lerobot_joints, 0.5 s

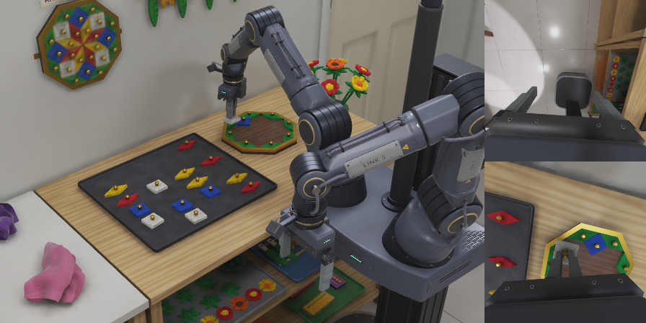R joints 96 39 -8 69 13 51 -41, -21 -742 87, 3 -5 -100, -91 -41 0, 11. L joints -16 20 3 102 -22 66 29, 422 140 280, 0 0 -100, 0 -100 0, 110. Torso joints 531. Base. Camera 1110 868 1189, -49 -67 -55, -81 59 0
{"right_j1.pos": 95.5, "right_j2.pos": 38.7, "right_j3.pos": -7.7, "right_j4.pos": 69.0, "right_j5.pos": 13.4, "right_j6.pos": 50.8, "right_j7.pos": -41.4, "right_grip.pos": 10, "left_j1.pos": -15.9, "left_j2.pos": 20.3, "left_j3.pos": 2.7, "left_j4.pos": 102.1, "left_j5.pos": -21.9, "left_j6.pos": 65.9, "left_j7.pos": 29.0, "left_grip.pos": 100, "t1.pos": 531.1, "forward.pos": 0.0, "left.pos": 0.0, "turn_left.pos": 0.0}

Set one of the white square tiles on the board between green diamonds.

{"right_j1.pos": 98.1, "right_j2.pos": 41.5, "right_j3.pos": -7.1, "right_j4.pos": 68.3, "right_j5.pos": 14.4, "right_j6.pos": 49.0, "right_j7.pos": -44.2, "right_grip.pos": 7, "left_j1.pos": -15.9, "left_j2.pos": 20.3, "left_j3.pos": 2.7, "left_j4.pos": 102.1, "left_j5.pos": -21.9, "left_j6.pos": 65.9, "left_j7.pos": 29.0, "left_grip.pos": 100, "t1.pos": 531.2, "forward.pos": 0.0, "left.pos": 0.0, "turn_left.pos": 0.0}
